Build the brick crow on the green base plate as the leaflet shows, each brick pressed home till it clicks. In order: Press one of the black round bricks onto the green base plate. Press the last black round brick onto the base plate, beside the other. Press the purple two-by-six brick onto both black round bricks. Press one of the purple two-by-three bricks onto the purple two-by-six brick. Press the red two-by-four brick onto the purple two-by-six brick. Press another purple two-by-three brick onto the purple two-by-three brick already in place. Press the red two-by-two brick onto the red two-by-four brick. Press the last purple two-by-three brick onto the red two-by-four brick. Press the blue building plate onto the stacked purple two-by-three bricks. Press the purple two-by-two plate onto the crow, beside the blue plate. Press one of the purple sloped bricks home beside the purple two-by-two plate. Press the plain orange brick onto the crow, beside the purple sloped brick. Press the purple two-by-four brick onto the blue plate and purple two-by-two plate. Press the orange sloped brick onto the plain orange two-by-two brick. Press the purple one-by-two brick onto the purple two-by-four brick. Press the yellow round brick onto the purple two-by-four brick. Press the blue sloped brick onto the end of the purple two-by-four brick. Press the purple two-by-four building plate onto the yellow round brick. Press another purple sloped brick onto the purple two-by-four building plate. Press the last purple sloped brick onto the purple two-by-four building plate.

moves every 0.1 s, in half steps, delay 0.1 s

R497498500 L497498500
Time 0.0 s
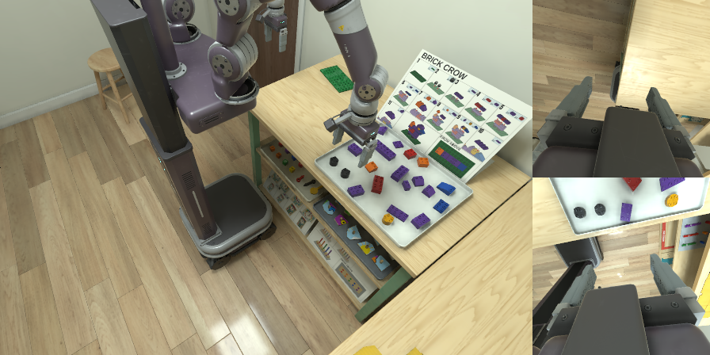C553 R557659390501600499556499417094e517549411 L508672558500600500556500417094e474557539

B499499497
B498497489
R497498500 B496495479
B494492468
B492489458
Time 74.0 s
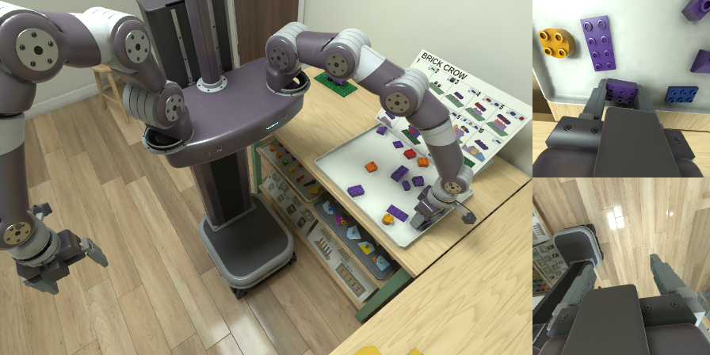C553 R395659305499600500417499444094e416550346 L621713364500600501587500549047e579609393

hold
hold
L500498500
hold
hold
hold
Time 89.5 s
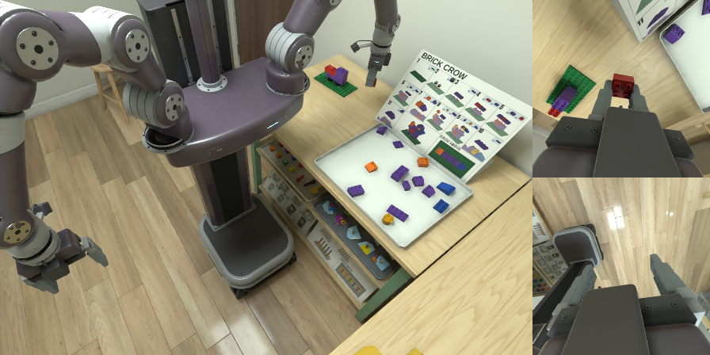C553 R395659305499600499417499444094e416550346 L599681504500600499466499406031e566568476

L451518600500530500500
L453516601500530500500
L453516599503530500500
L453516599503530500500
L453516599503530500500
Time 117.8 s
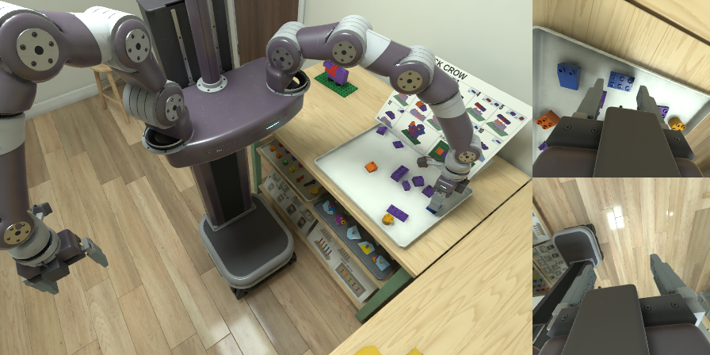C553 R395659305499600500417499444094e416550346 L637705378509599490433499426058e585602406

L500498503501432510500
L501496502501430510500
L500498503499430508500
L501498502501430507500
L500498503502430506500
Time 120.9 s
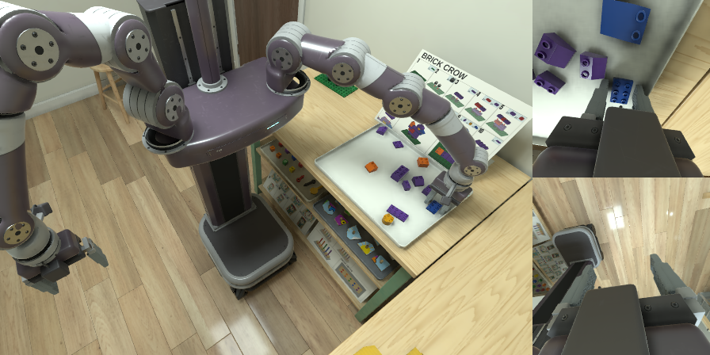C553 R395659305499600500417499444094e416550346 L637714379500600500564501423043e585620404

hold
L500498500500500500460
L500498500500500500460
L498498501500500500468
hold
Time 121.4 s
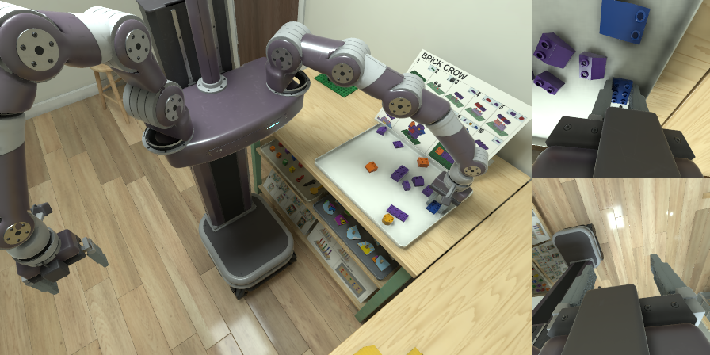C553 R395659305499600500417499444094e416550346 L638714379500600500564500423031e585620404

hold
hold
L500476503
L498454507499498498500
L489446533500490500500
L477454562501484502500
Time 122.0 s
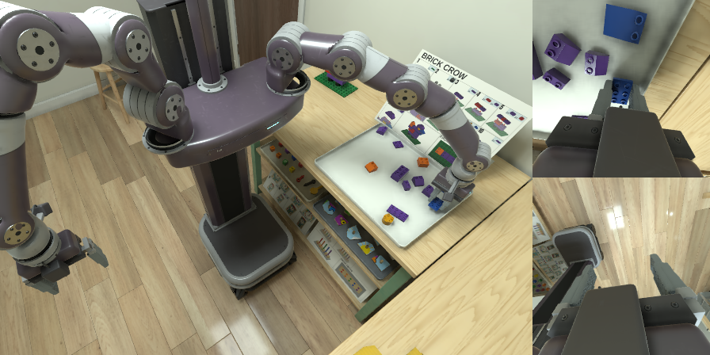C553 R395659305499600500417499444094e416550346 L637709380501600500565499424031e586614404

L471464586501478502500
L466474598498474501500
L464480605500472503500
L464482605501470502500
L465482604501472502500
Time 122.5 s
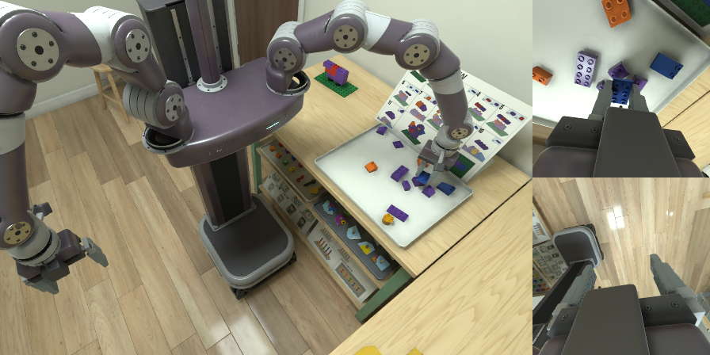C553 R395659305499600500417499444094e416550346 L630701403500600499580499440031e586592415

L465484604501472502500
L464484605501472502500
L464482605501472502500
L465482607501472502500
L467484605501470502500
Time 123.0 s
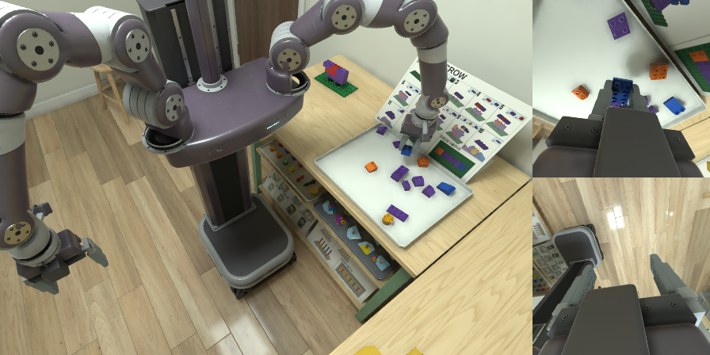C553 R395659305499600500417499444094e416550346 L621697430500600499593499462031e584581432

L465484604503470500500
L465484604503472500500
L465484604501472502500
L464486605501472502500
L464486605501472502500
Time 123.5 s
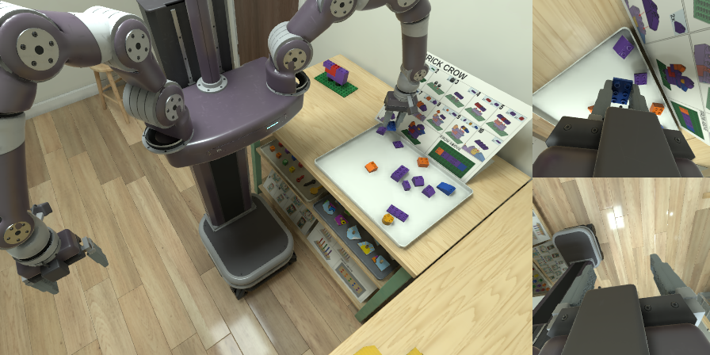C553 R395659305499600500417499444094e416550346 L613693457500600499599500488031e580575449

L467488605501472502500
L467488605501472502500
L465492604503472500500
L465494604503472500500
L465494607501470502500
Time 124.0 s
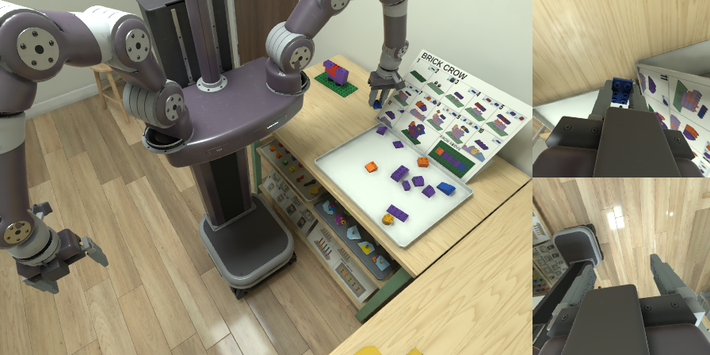C553 R395659305499600499417499444094e416550346 L604690484500600499599500513031e573573467

L465494607501470502500
L464496605501472502500
L465496604503472500500
L467496605503472500500
L467498605501472502500
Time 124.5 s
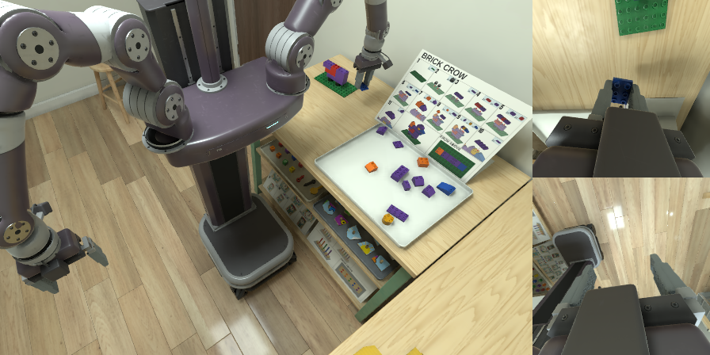C553 R395659305499600499417499444094e416550346 L596689509500600499593500536031e566576483

L467498605501472502500
L467500602503472500500
L469502596502472499500
L474506578502478499500
L480508557503484500500
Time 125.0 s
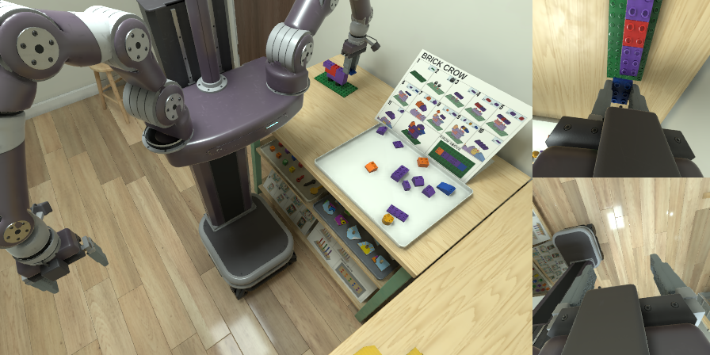C553 R395659305499600499417499444094e416550346 L587690538500600499580501560031e558584496

L488506529
L497504508
L500500500
hold
hold
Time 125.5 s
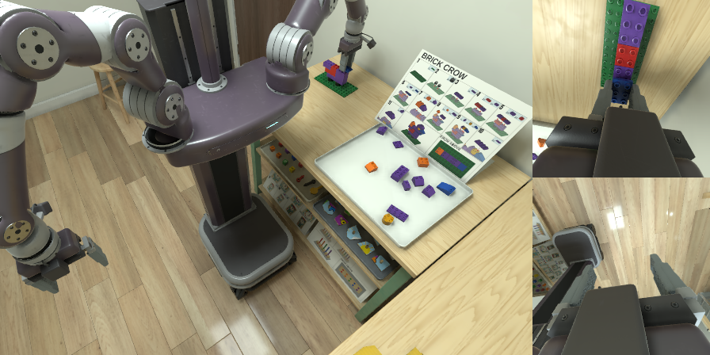C553 R395659305499600499417499444094e416550346 L585691543500600500577500564031e556588500

hold
hold
hold
L502498496
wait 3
L499506496
